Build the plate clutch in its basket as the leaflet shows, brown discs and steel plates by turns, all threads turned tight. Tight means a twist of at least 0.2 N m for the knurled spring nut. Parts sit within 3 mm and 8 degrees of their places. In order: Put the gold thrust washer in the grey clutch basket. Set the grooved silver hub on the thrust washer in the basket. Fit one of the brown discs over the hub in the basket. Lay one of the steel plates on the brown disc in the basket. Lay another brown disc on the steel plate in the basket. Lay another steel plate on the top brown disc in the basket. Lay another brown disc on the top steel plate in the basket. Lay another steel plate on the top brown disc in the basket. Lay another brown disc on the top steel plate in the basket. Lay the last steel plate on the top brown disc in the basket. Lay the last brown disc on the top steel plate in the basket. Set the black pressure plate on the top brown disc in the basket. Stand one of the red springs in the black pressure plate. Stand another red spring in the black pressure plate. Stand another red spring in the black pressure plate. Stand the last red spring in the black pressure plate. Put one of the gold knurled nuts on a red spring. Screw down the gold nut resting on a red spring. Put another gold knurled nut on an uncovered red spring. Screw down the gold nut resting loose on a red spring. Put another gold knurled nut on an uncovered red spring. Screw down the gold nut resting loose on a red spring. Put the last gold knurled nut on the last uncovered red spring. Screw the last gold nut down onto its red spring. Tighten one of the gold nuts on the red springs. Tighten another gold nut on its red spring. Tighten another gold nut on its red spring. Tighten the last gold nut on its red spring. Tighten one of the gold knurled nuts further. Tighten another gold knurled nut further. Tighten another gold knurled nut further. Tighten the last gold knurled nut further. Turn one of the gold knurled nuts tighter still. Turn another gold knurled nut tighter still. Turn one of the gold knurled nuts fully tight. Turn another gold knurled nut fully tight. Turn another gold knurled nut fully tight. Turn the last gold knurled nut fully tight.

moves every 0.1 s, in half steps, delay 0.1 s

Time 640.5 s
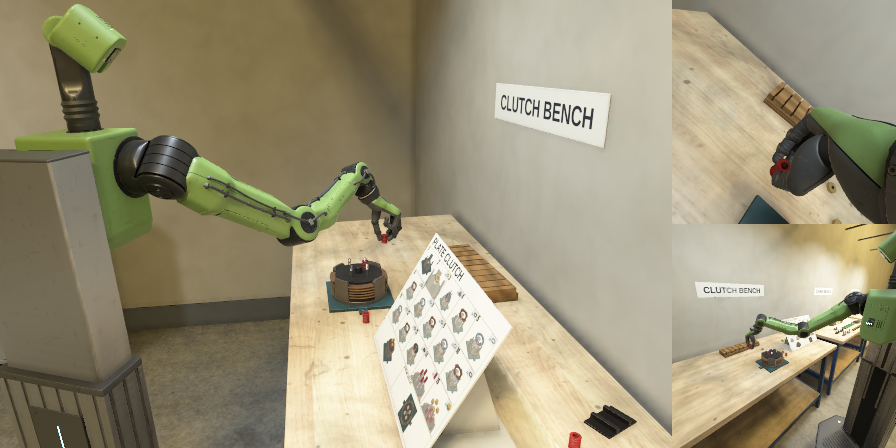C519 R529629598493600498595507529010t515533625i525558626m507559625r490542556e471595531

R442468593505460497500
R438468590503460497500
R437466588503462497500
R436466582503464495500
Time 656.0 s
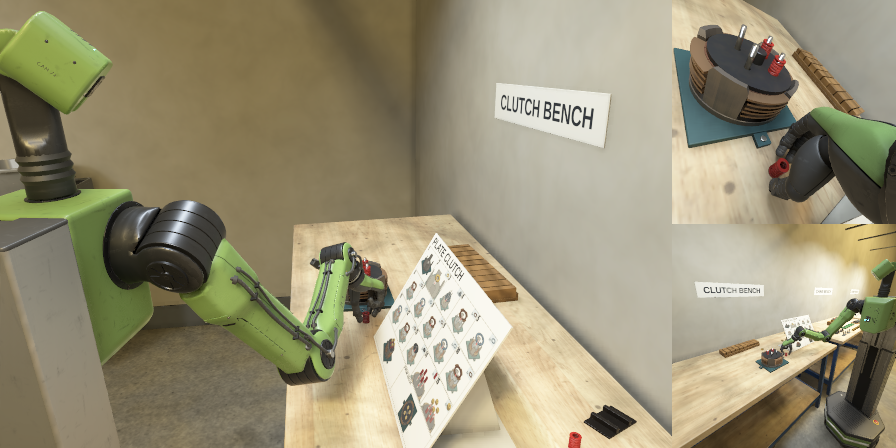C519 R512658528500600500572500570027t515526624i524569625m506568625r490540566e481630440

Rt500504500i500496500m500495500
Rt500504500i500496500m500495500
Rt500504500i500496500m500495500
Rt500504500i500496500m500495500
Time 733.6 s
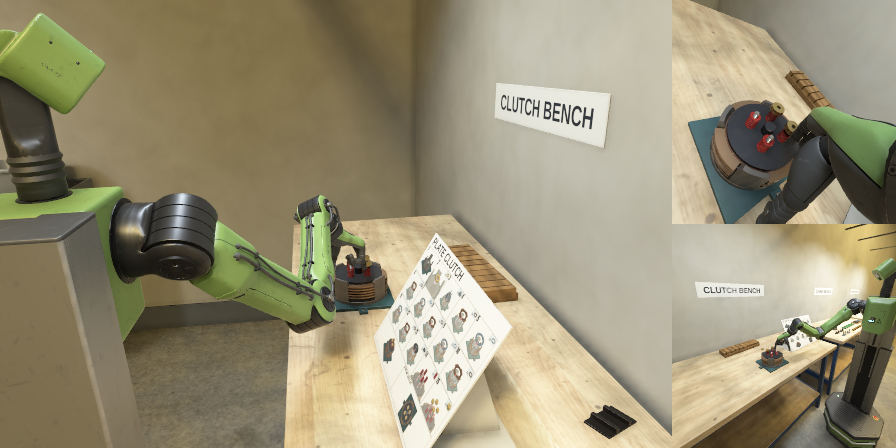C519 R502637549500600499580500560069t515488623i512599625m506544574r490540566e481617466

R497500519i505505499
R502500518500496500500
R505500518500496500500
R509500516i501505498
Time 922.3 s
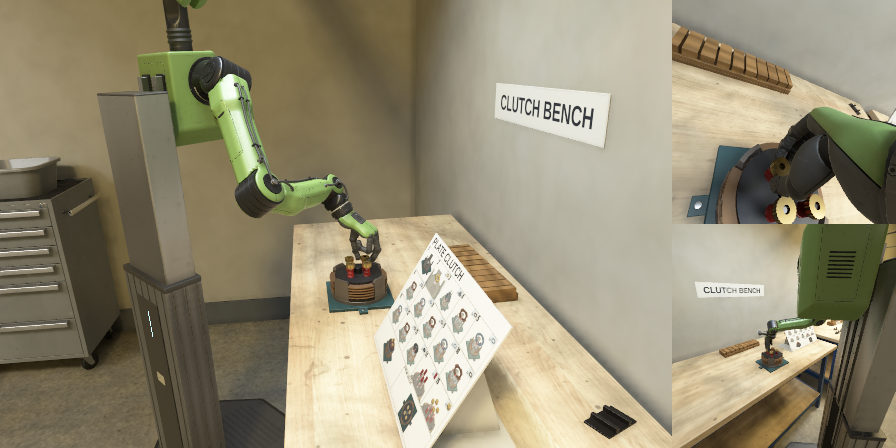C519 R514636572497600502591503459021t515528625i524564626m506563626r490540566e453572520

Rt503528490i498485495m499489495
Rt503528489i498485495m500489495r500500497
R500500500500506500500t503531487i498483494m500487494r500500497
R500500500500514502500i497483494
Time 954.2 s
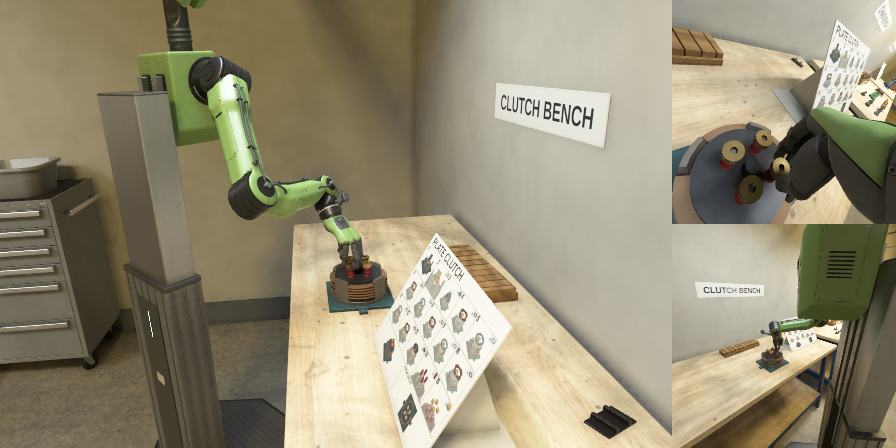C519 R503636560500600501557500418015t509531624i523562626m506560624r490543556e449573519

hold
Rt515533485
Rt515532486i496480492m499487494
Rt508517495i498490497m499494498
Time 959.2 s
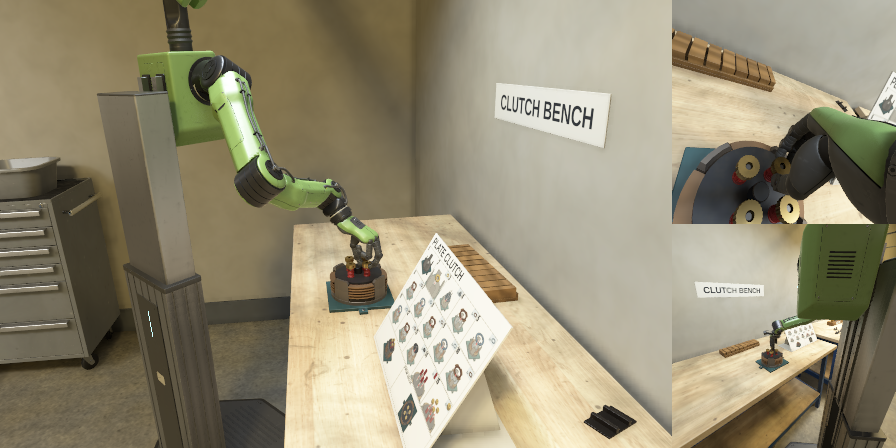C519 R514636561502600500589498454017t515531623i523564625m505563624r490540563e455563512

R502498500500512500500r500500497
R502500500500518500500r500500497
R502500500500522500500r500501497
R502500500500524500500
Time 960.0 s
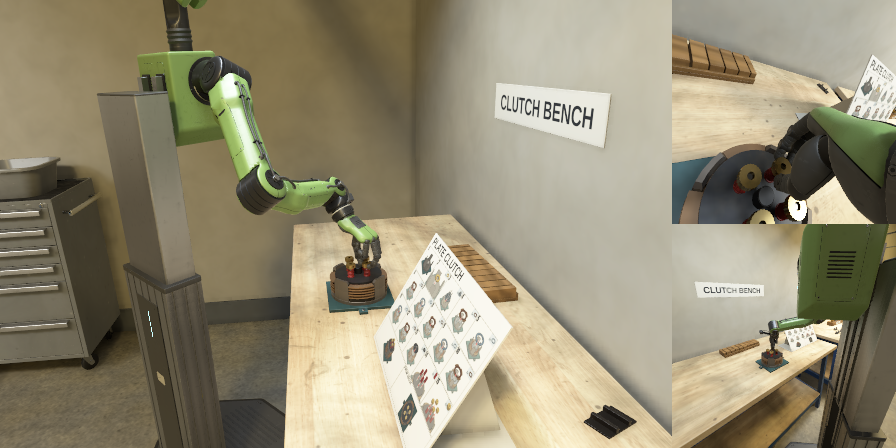C519 R515636561501600499575498434016t512531623i525562624m506563624r490542557e454570518

R500500498500524500500
R500500498500522500500
R500498498500520500500t509532485m499485493r500501499
R500500498500514500500
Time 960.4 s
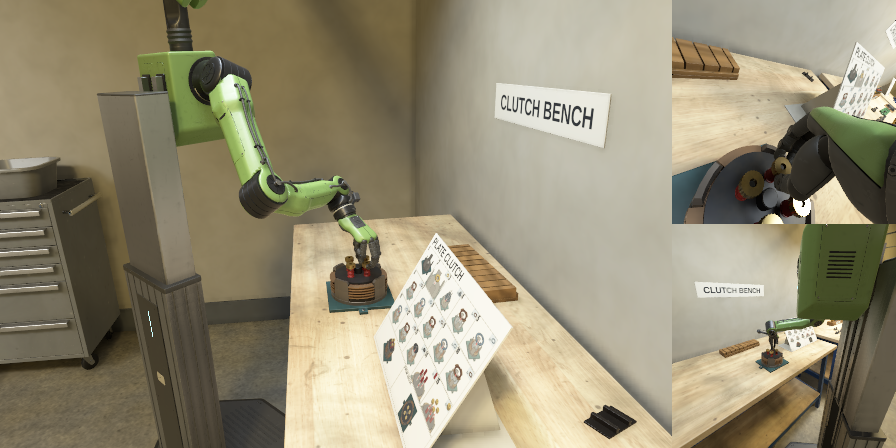C519 R515636561502600499563498423016t511532623i525562624m506563624r490542556e455574522

hold
Rt510532485
hold
hold
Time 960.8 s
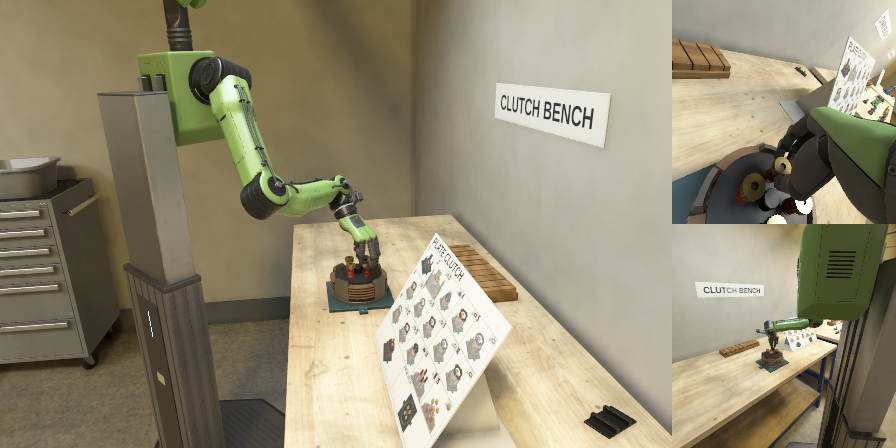C519 R515636561502600498559498419016t512532623i525562624m506563624r490543555e455575524

Rt505517494i498492497m500492497
Rt499500500i500499500m500499500
Rt500499500i500501500m500501500
Rt500498500i500503500m500503500
Ri500503500m500503500
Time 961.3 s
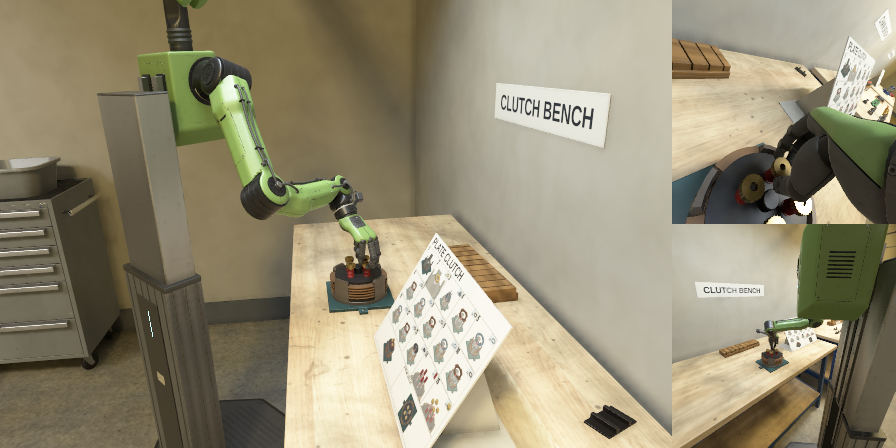C519 R515636561502600498559497419020t512529624i525563625m506564624r490543555e455575524

Rt500499500
R500498500500496500500m500499500
R502498500500488500500i500499500m500499500
R501500498500480500500
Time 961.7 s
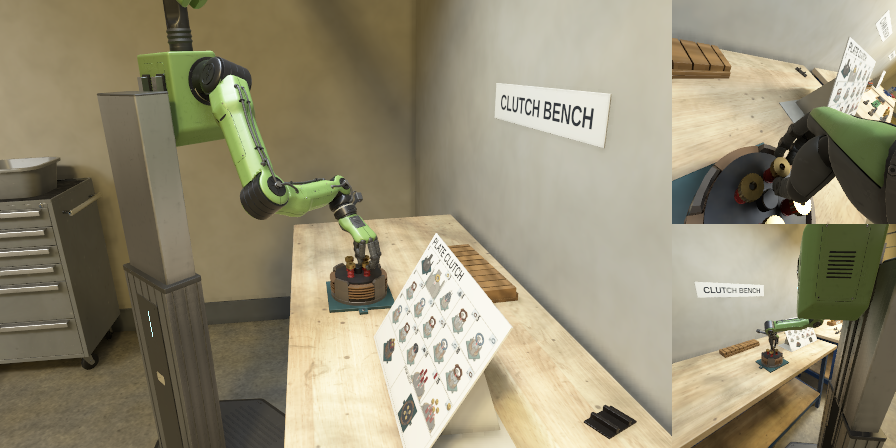C519 R515636561502600498560497420023t512527624i525566625m506566624r490543555e455575523

R500500498500474500500
R498500499500468500500
R500500500500466500500t501501499
R500500500500466500500
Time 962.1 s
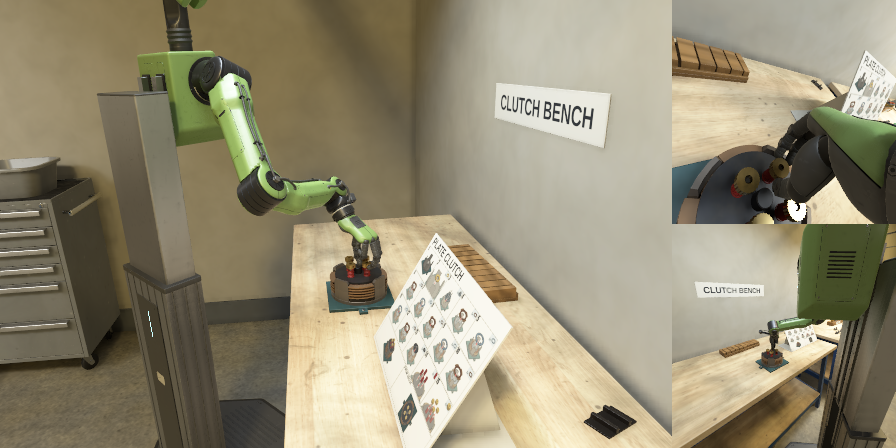C519 R515636560502600498575498434023t512527624i525565625m506565624r490543555e455571518

R500500502500468500500
R498500500500474500500t500501500
R498500500500480500500
R499500502502488500500
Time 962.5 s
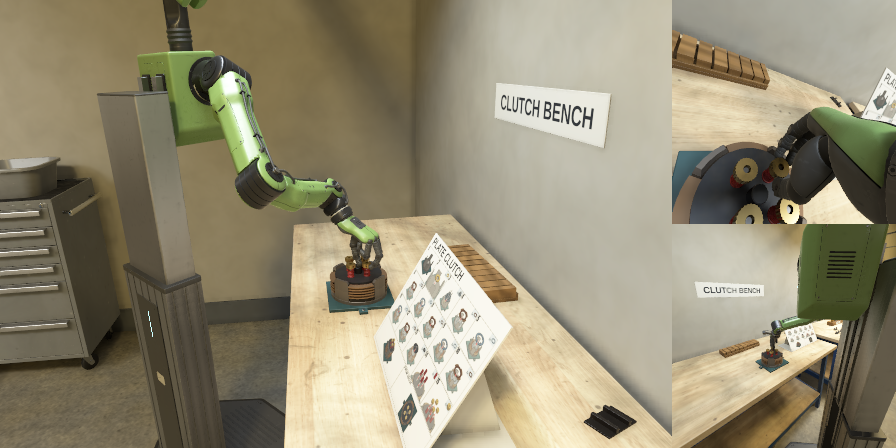C519 R515636560502600499587498451023t512527623i525565625m506565624r490543555e455565513

hold
hold
R500500500
Rt503506501i499497501m501497501r500497511
Rt503508501
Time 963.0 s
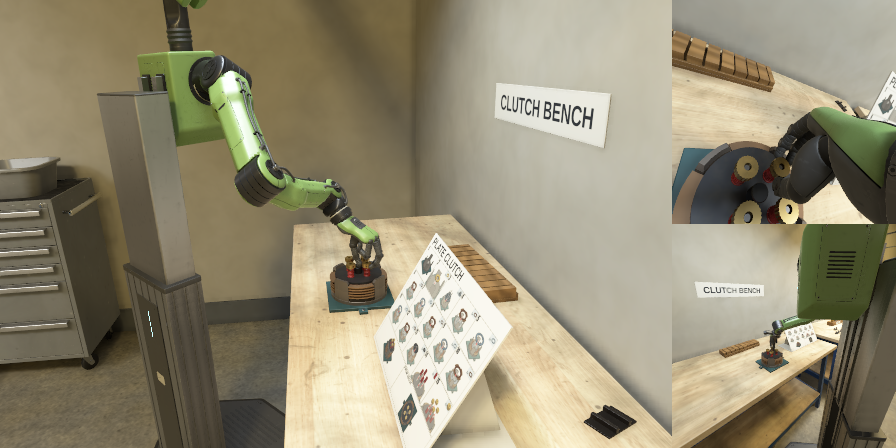C519 R515636560502600500589498454023t512528623i525565625m506565624r490543556e455563512

Rt502497501i499500500m500496500
Rt502501499i499497499m500499499
Rt503515495i498490497m499493497r500500499
Rt504529489i497484495m499488494r500500497
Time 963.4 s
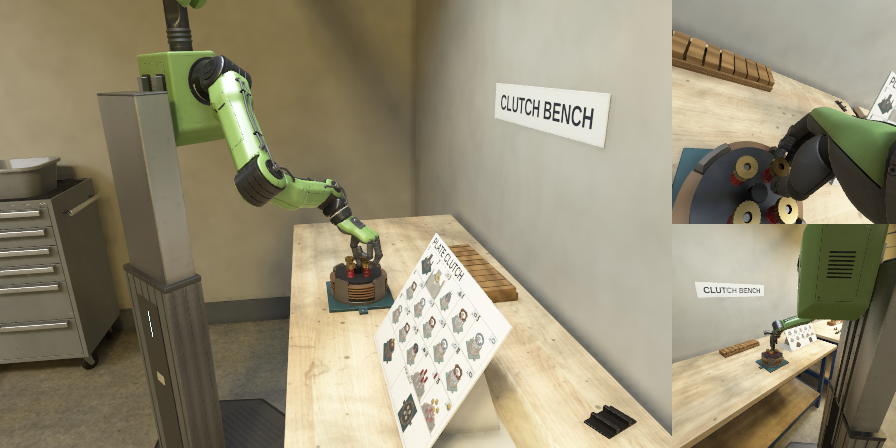C519 R515636560502600500589498454020t514528624i524564626m506563625r490540566e455563512

Rt505537484i497481493m499484492
Rm500486493r500500497
R500498502500504500500t504532487i497482493m500489495r500500497
R500498502500512500500t503525491i497486495m500493497r500500497
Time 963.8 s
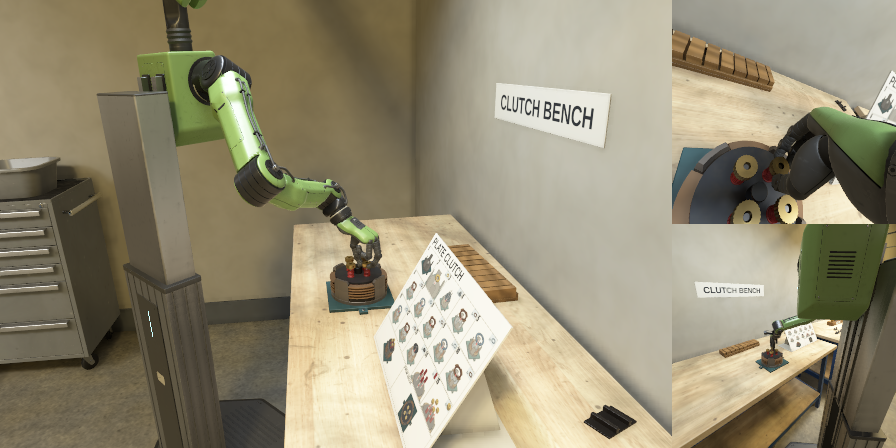C519 R514636560502600500589498454016t514531624i525563625m506560624r490540562e455563512

R500500502500518500500t504528489i497484494m499491496r500500497
R500500502500520500500t504527490i497485495r500501497
R500500502498522500500t505527490m500491496
R502500500498524500500t506525491i497486495m500492497r500501498
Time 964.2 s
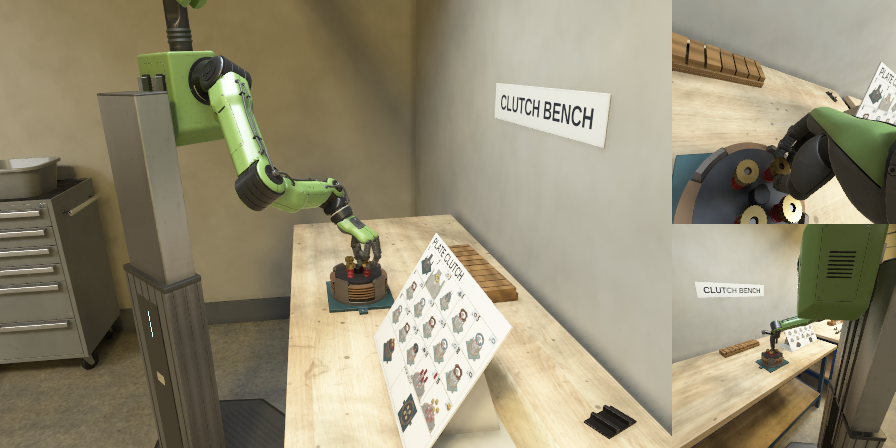C519 R515636560502600499582498443016t512531624i524563625m505560624r490541558e455566514

R502500500500524500500r500501498
R500500500500524500500t508527490i497485495m500490496
R502500500500524500500t509530488i497484494m500488495r500501499
R502500500500524500500t511533486i497482493m500486494
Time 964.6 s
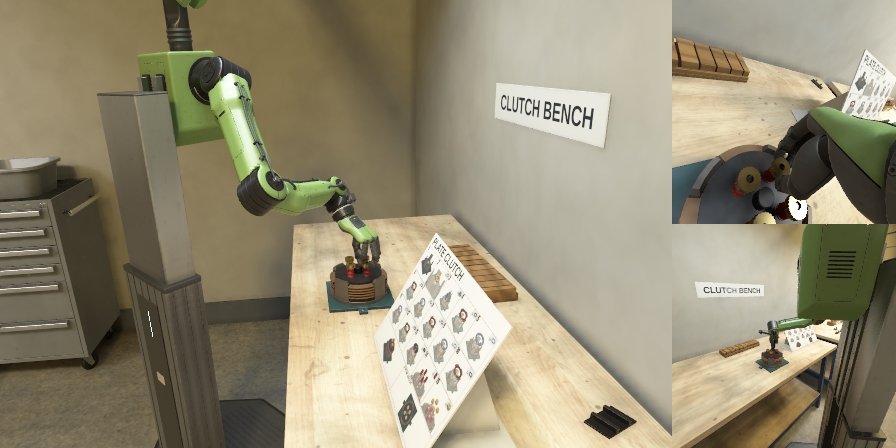C519 R515636561502600499571498430015t510531624i524562625m506561624r490542556e454571519

R500500500500522500500t512534485m499486493
R500500500500520500500
R500500500500514500500t513534484
hold
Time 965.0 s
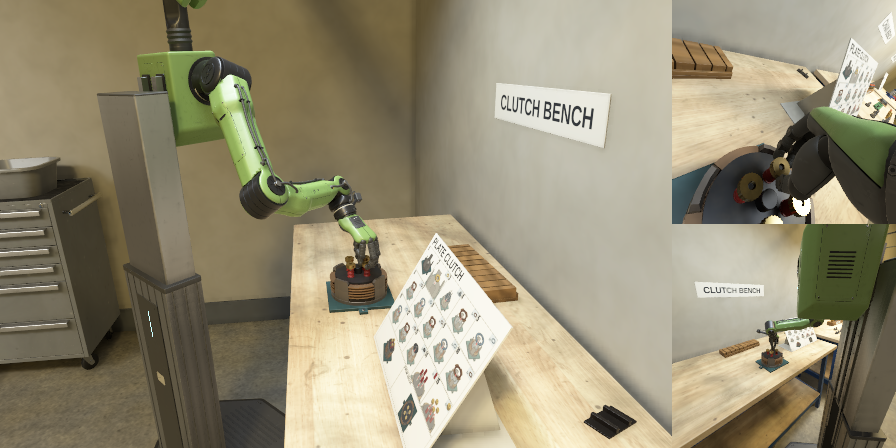C519 R514636561502600498560497420014t509532623i525561625m506560624r490543556e455574523

R502498500
Rt514534485i495482493
hold
Rt508518494i498490497m500493497
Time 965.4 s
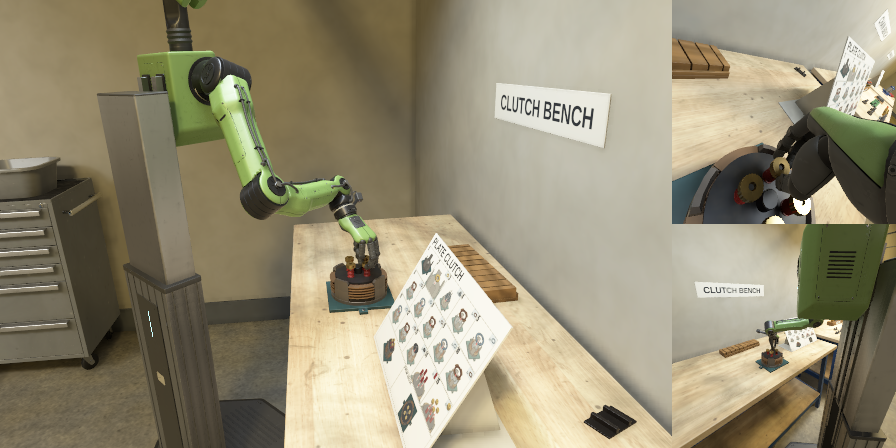C519 R514636561502600498559497419014t509532623i524562625m506560624r490543556e455575523

Rt500501500i501499500m500500501
Rt500499500i501501500m500502500
Rt500498500i500503500m500503500
Rt501498499i500504499m500504499
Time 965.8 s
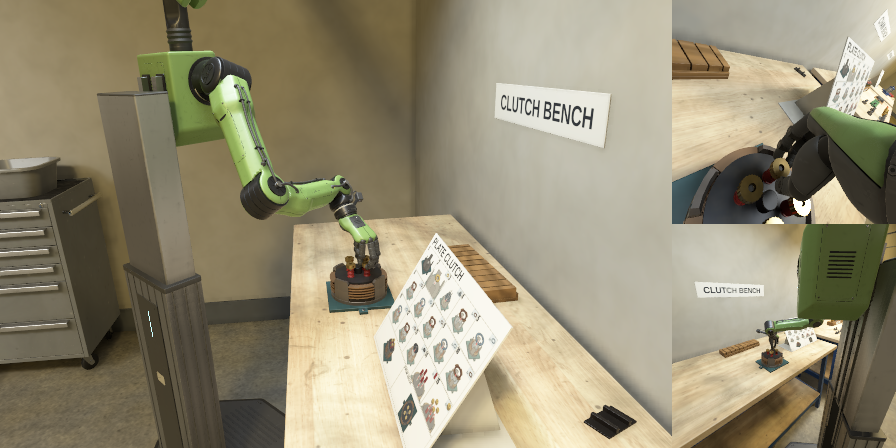C519 R515636560502600498559497419019t508529624i525563626m506562625r490543556e455575523

Rt502497500i500504500m500504500r500499502
Rt505497500i499503500r500499505
Rt505499501m500502501r500499505
R500500500500496500500r500499506
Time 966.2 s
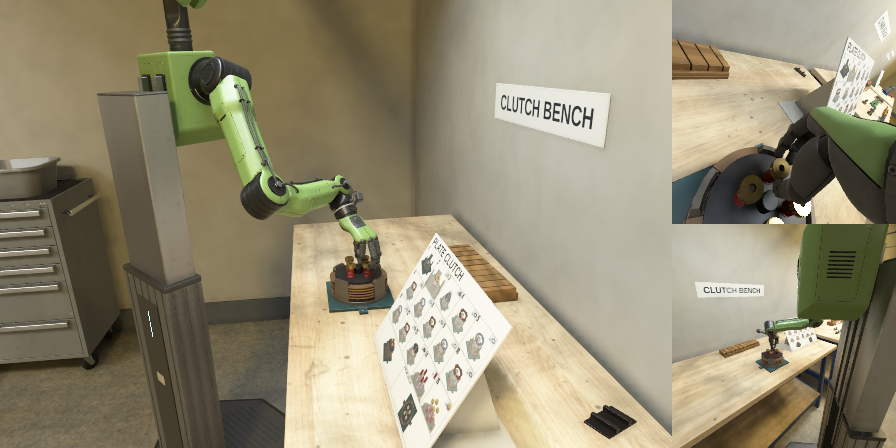C519 R515636560502600498559497419026t512525624i525567625m506566624r490542560e455575523

R500500500500488500500i499500500r500499505
R500500502500480500500t501501500r500499504
R500500502500474500500m501501500
R500500500500468500500
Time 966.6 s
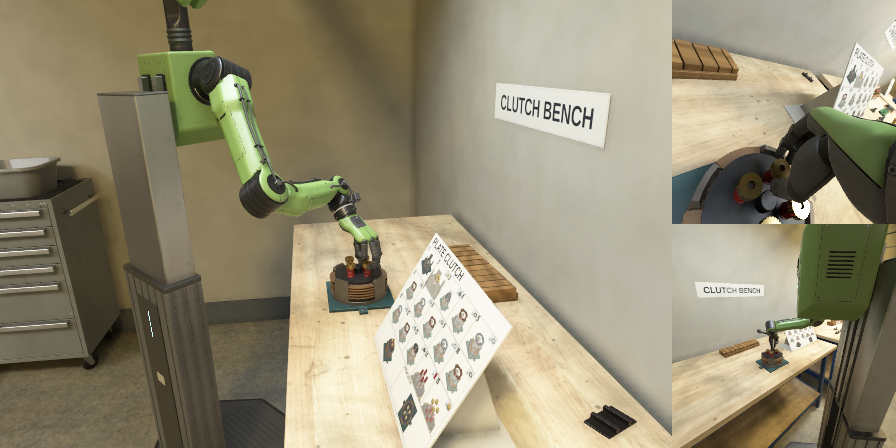C519 R515636561502600498566498425027t514526624i524567625m506567625r490540566e455573522

R500500500500466500500
R498500500500466500500
R498500500500468500500
R498500500500474500500
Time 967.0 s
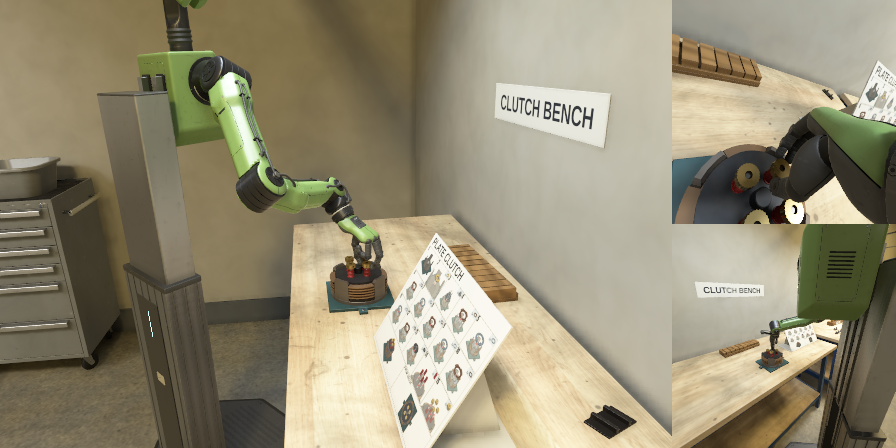C519 R515636561502600499582498443027t515526624i524567625m507568625r490540566e455568516

R500500500500480500500
R499500502500488500500
hold
hold
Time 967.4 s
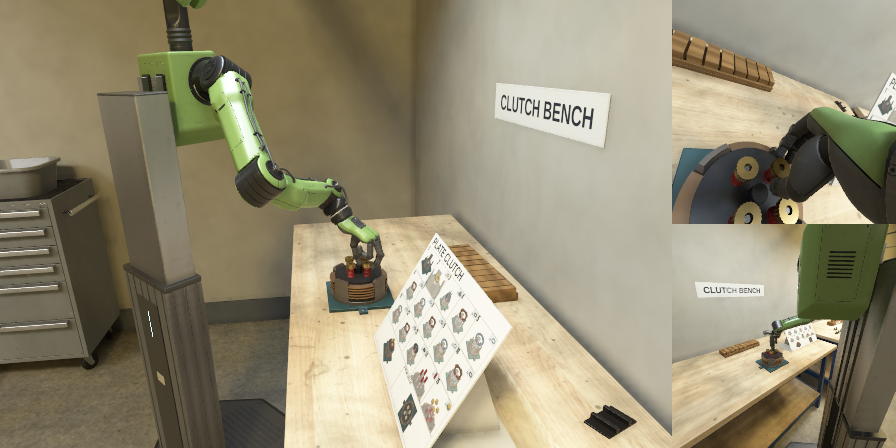C519 R515636561502600499589498454027t515526624i524567625m507568625r490540566e455564512

R500500500t500504500i500496500m500496500
Rm500495500
Rt500504500i500495500m500495500
Rt500499500i500495500m500495500
Rt501506499i500497499m499497499
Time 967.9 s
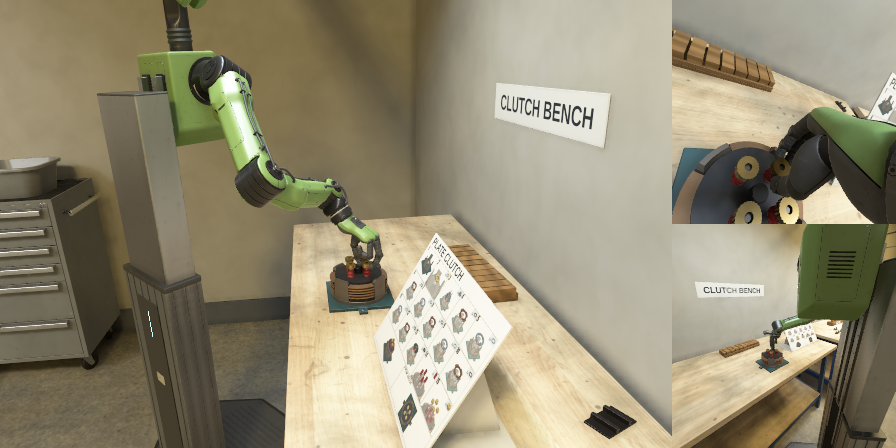C519 R515636561502600499589498454021t515528625i524564626m507563625r490540566e455564512

Rt502520494i498491497m499492496r500500498
Rt504533487i497486494m499487493r500500497
Rt504536484i497484494m499485493r500500497
Rt504536484i498483493m499484492r500500497
R500500500500508500500r500500497
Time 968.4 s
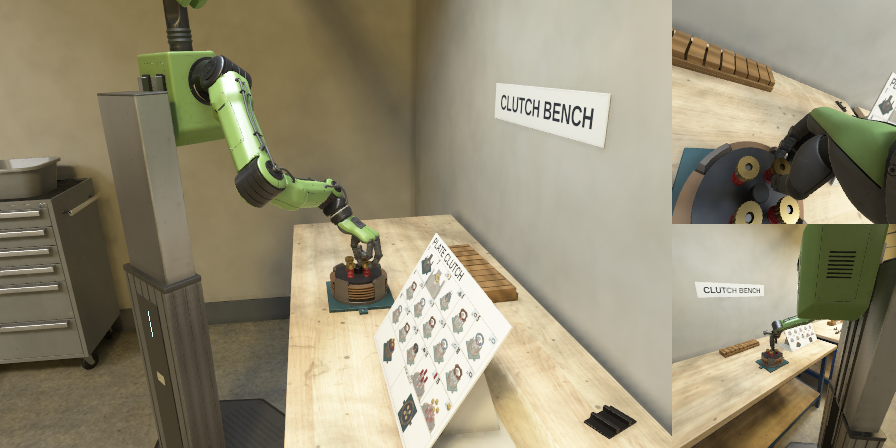C519 R515636561502600499589498454017t514530624i523562625m505561625r490540563e455564512

R502500500500516500500t505535484r500500497
R502500500500522500500r500500497
R502500500500522500500
R502500500500524500500r500501498
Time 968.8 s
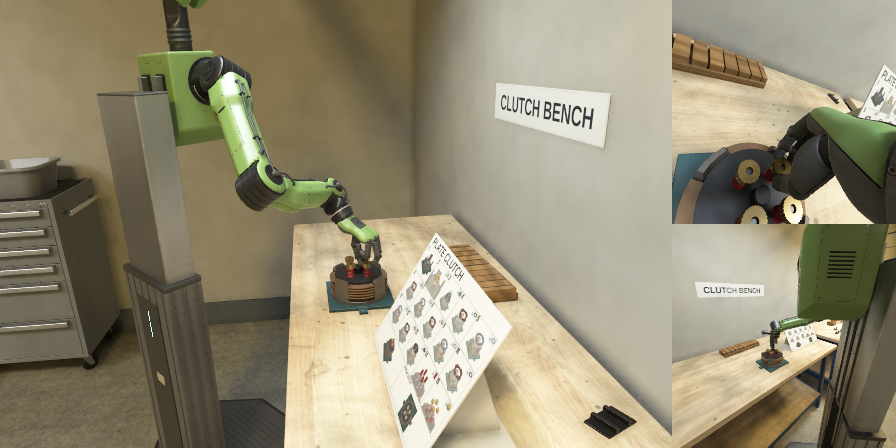C519 R515636561502600499583498444016t513531624i525561625m505562625r490540559e455566514

R501498498500524500500
R501498498500524500500
R502500500500524500500t509534485i496483494m501485493r500501499
R502500500500524500500
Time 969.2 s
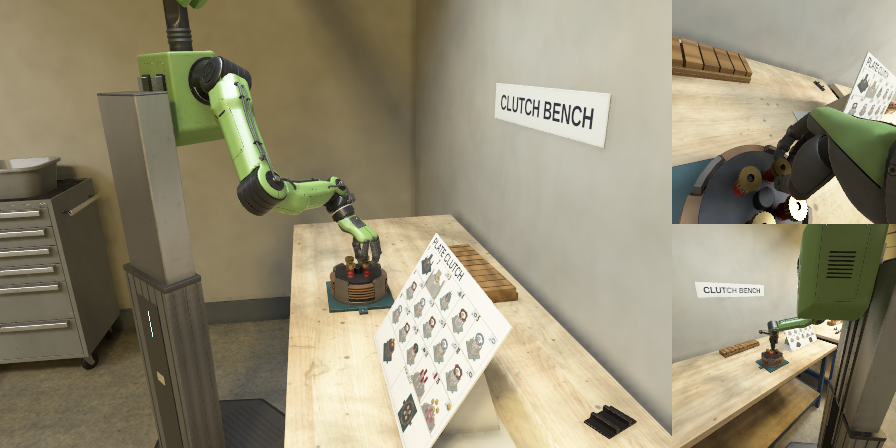C519 R515636561502600499573498431015t510531624i525561625m505561624r490541557e454570518

R502498500500524500500t511534485r500501499
R502500500500522498500
R502500500500518500500t512535484i495483493r499501499
hold
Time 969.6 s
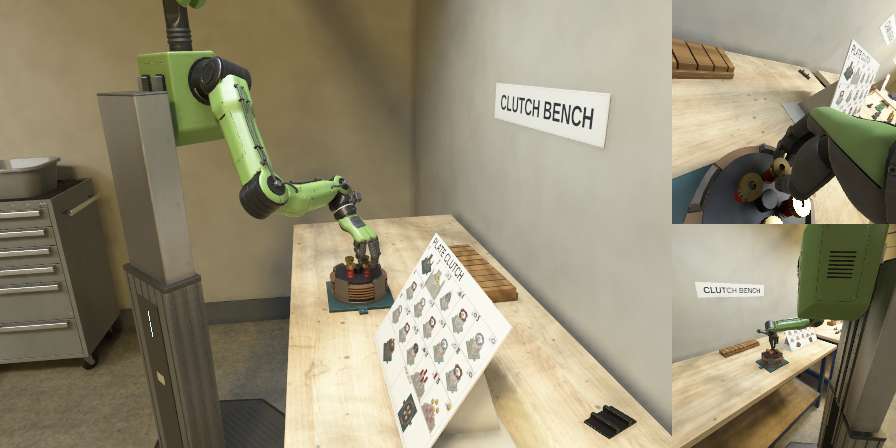C519 R515636561502600498561497421015t509531624i525561625m507561625r490543556e455574523

R502500501500504500500t514535484
hold
hold
Rt508519494i498491497m499492497
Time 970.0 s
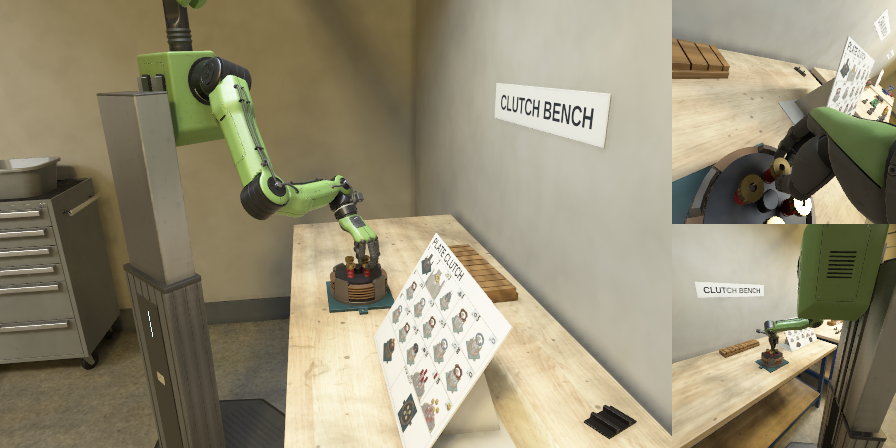C519 R515636561502600498558497419015t509531624i524561625m507561625r489543556e455575524

Rt499500500i500499500m500500501
Rt500499500i500501500m500501500
Rt501498500i500503500m500502500
Rt501497500i500504500m500503499
Rt503496500i500505500m500505500r500499502
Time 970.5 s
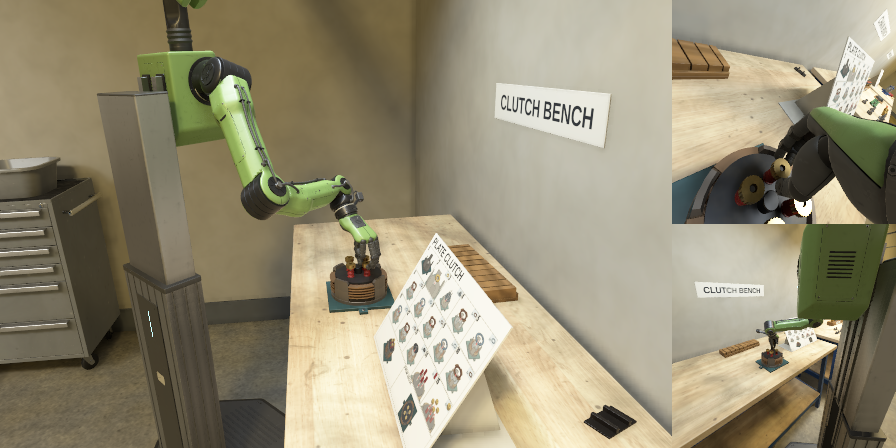C519 R515636561502600498558497419021t508528624i524564625m507564625r489543556e455575524

Rt505497500i500502500r500499505
Rt505499500i500501500
R500492500t503501500r501499505
R500480500498500499500t502501500m499500500r501499505
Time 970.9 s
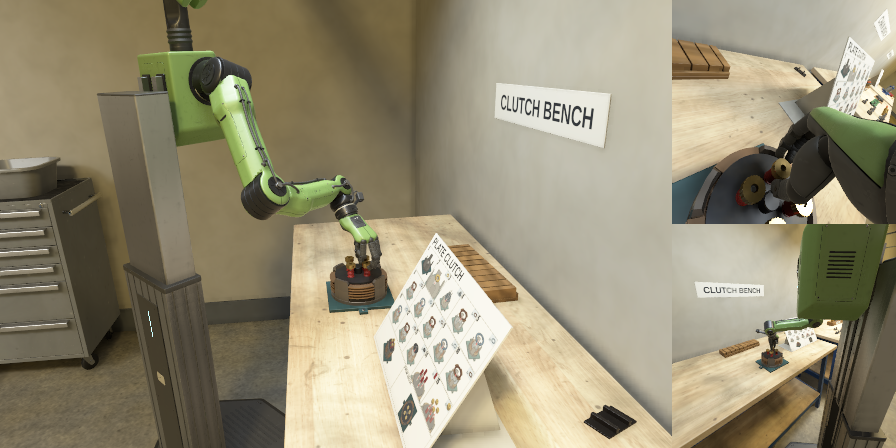C519 R515636561502600498558497419028t513525624i524567625m507568625r489542560e455575524

R500474500497500497500r500499504
R498476500r500499503
R498482500498500499500
hold
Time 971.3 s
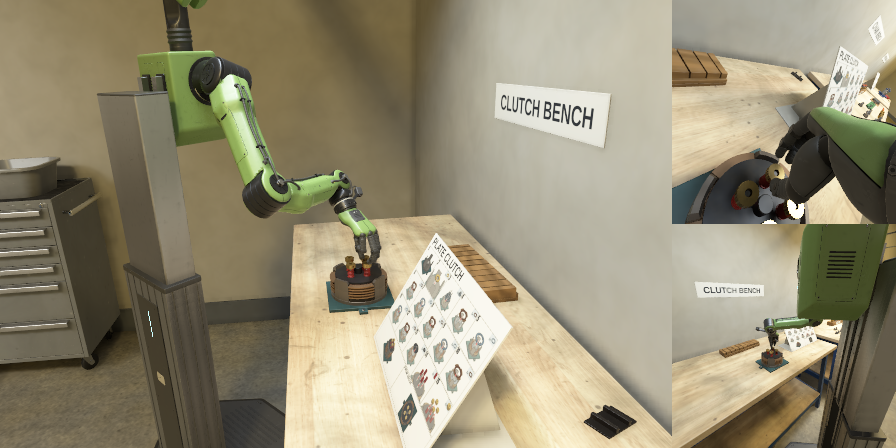C519 R515631561504600496558495419027t515526624i524567625m506568625r490540565e456574523

hold
hold
hold
R494498508500492502500
R485498514503484503500
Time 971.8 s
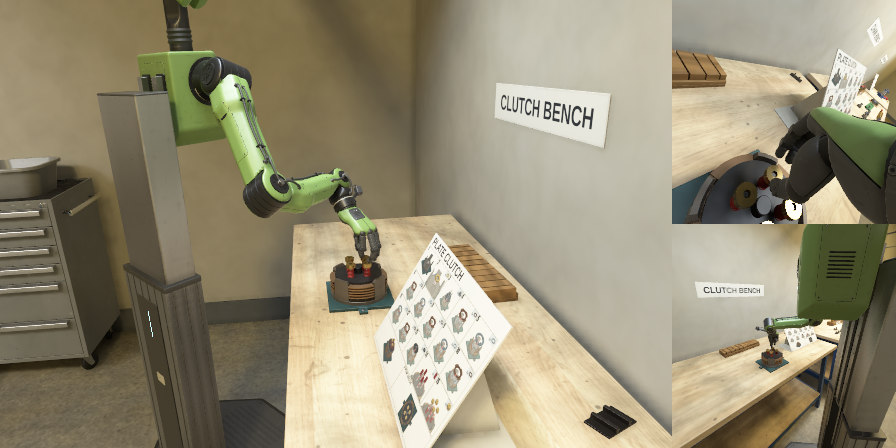C519 R515630561504600496558494419027t515526624i524567625m506568625r490540566e457573523

R478498520505476505500
R473498523505470505500
R471500526506466507500
R469502526506466507500
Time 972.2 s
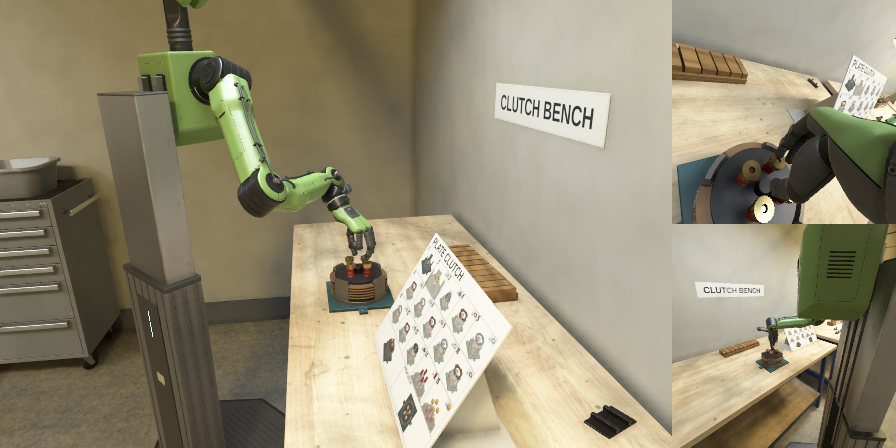C519 R510630565501600499573499431027t515526624i524567625m506568625r490540566e454572520

R471502526506468507500
R473502525505470505500
R478504520503476505500
R485502514503484503500
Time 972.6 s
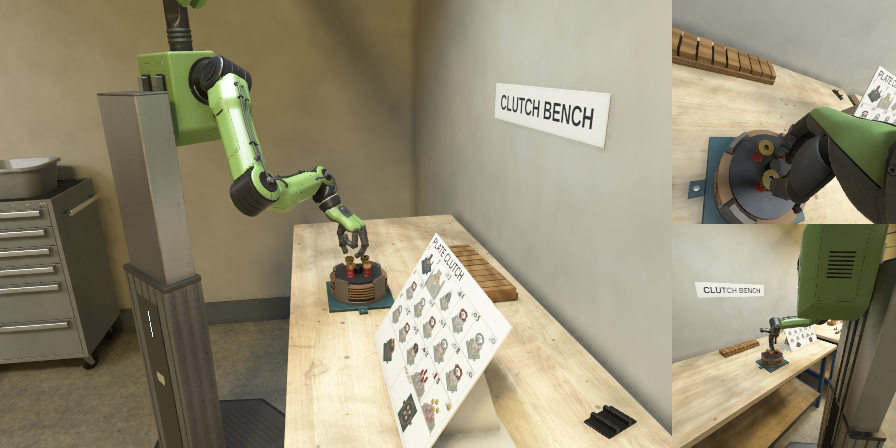C519 R505630570496600502586505450027t515526624i524567625m506568625r490540566e451570516

R492502508502492501500
hold
hold
hold
R498510499500500502500
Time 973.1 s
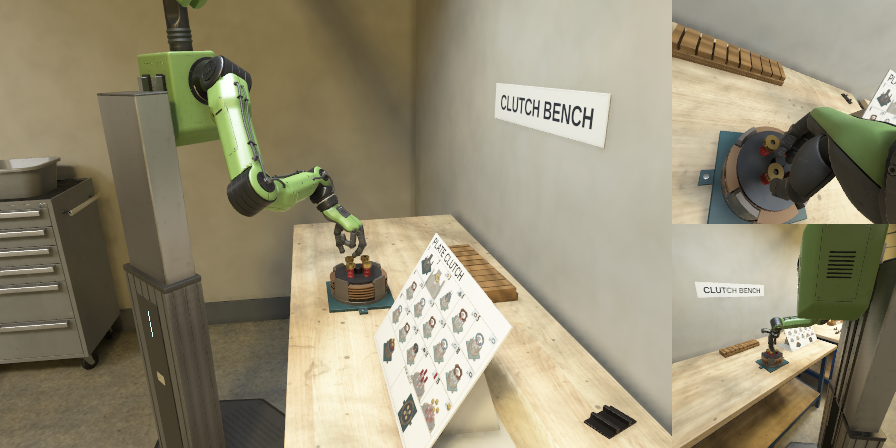C519 R503631572495600503589506454027t515526624i524567625m506568625r490540566e449570516

R497522497
R499526496501500504500
R500522500
R500514502
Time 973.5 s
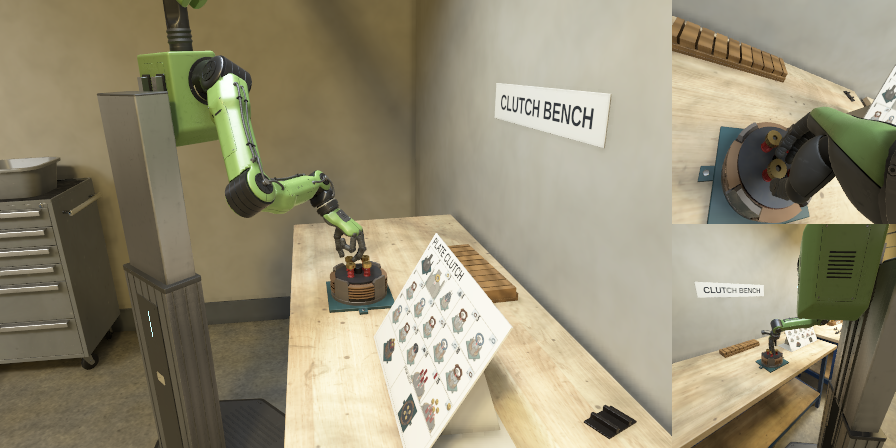C519 R503634571493600504589508454027t515526624i524567625m506568625r490540566e448571516

hold
R500502500500500500500
Rt500503500i500496500m500496500
Rt500510500i500495500m500490500
